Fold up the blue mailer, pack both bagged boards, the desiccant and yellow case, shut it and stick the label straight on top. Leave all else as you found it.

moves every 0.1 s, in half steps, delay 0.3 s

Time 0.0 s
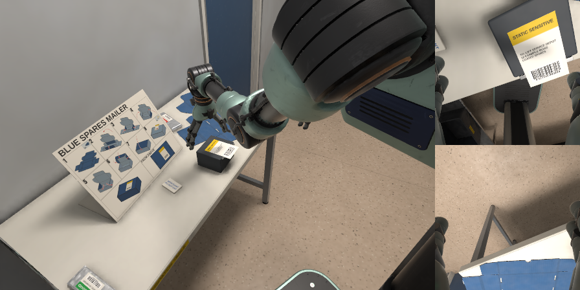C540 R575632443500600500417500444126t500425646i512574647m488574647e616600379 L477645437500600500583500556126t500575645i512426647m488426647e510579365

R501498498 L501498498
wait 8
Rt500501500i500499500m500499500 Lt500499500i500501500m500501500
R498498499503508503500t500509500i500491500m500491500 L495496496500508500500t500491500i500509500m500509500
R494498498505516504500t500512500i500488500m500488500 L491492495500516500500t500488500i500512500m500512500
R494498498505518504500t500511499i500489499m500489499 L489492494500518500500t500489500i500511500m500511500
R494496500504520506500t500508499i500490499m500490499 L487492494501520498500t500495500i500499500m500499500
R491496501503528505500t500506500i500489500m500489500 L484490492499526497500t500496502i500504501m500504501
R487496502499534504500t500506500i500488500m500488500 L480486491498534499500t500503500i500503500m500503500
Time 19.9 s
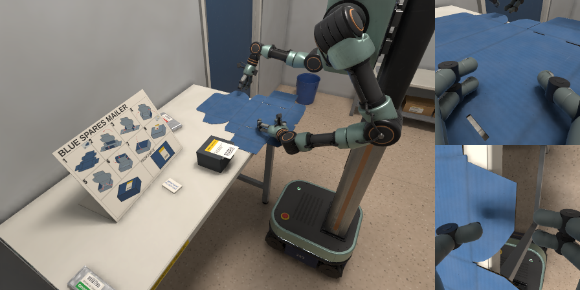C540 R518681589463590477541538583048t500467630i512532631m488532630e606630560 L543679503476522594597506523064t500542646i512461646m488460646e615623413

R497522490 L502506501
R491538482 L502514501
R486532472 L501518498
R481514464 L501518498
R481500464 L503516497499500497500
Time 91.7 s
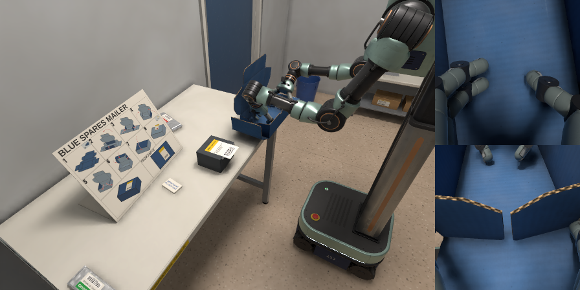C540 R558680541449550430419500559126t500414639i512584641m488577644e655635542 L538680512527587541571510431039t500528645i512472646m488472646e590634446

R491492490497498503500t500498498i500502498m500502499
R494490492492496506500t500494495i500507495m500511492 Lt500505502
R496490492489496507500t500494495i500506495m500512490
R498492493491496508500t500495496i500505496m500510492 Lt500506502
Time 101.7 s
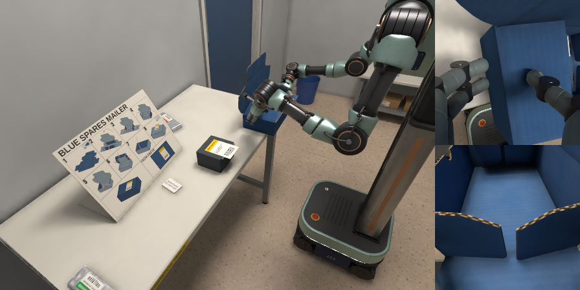C540 R559677543450534420415500553126t500414637i512590636m488588637e653633550 L528664496487581557561461569041t500530645i512472646m488472647e596634415

L501514511496494511500
L499506502499498504500t500499501
hold
hold
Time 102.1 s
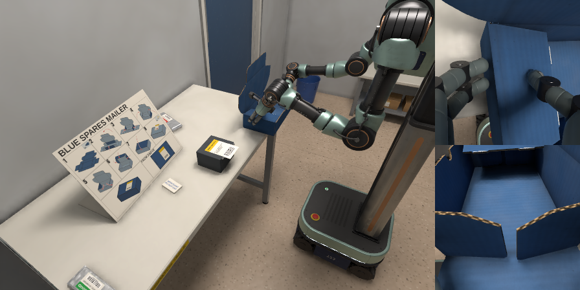C540 R559677543450534420415500553126t500414637i512590636m488588637e653633550 L528668500475582552561472574041t500531645i512472646m488472647e607638425

Rm500498502 Lt500498500
hold
L499506502499498504500
Rt500501500 L495522509494492517500
L491538514491486527500
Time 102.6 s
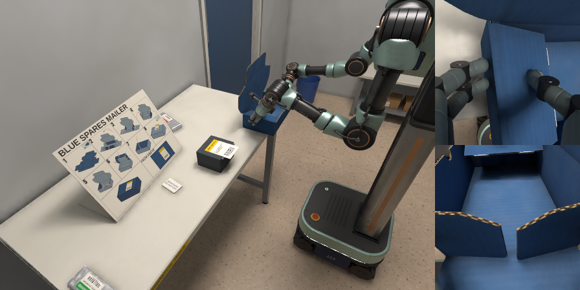C540 R559677543450534420415500553126t500414637i512591636m488589637e653633550 L528668499475582552561472574041t500530646i512472646m488472647e607638425

L490544516487482527500t500498499
L491540514486484523500
L495524509491490514500
Li500501500m500501500
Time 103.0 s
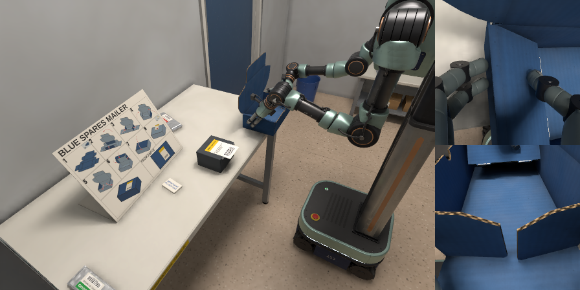C540 R559677543450534420415500553126t500414636i512590636m488589637e653633549 L526675502458579544557485581041t500530646i512472646m488472647e617639434

Rm500497501 Lt500499500
Lm500502500
Ri500498500 L501500496t500494499i500505499m500505499
L498500493499500502500t500484496i500512497m500512497
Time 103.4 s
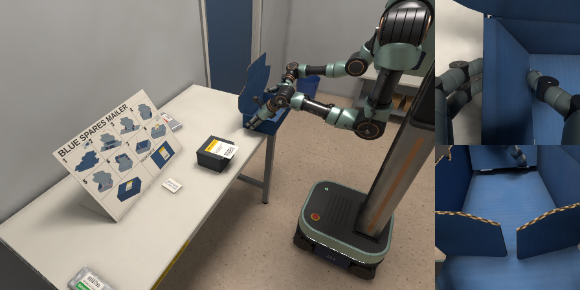C540 R559677543450534420415500553126t500414636i512590636m488588637e653633550 L525678503452578539555492583040t500529645i512471647m488471647e621638439

Ri500499500 L496498492501500504500t500476491i500519494m500519494
Rm500498500 L496498492t500478491m500517494
L497496495503500503500t500485495i500516496m500516496
Rt500503502 L497496495503500505500t500490497i500512497m500512497
